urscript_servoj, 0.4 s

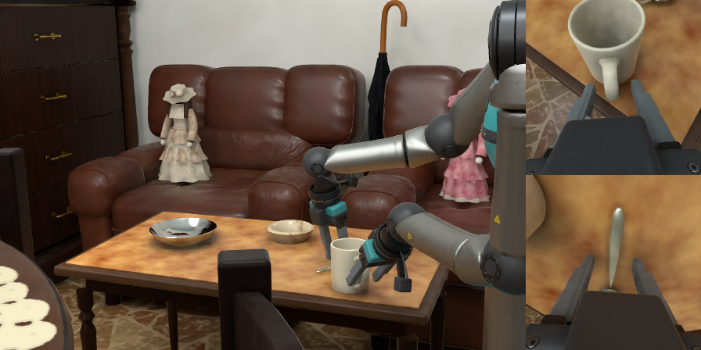R joints 34 30 -33 60 31 -90 -46, 417 -332 474, -12 -20 -97, 84 -55 1, 48. L joints -2 -1 -47 93 0 -46 -4, 318 -170 497, 47 -55 -69, -76 -65 0, 45. Torso joints 23. Camera -9 1113 1007, 38 -90 -22, -93 -38 -3
servoj([0.5863, 0.5172, -0.5810, 1.0408, 0.5346, -1.5672, -0.8113]) # right
rq_move(101) # right
servoj([-0.0420, -0.0168, -0.8202, 1.6231, 0.0067, -0.7975, -0.0624]) # left
rq_move(112) # left
set_torso([0.023])

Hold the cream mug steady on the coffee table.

servoj([0.5829, 0.5150, -0.5819, 1.0345, 0.5330, -1.5588, -0.8116]) # right
servoj([-0.0406, -0.0173, -0.8201, 1.6195, 0.0070, -0.7959, -0.0623]) # left
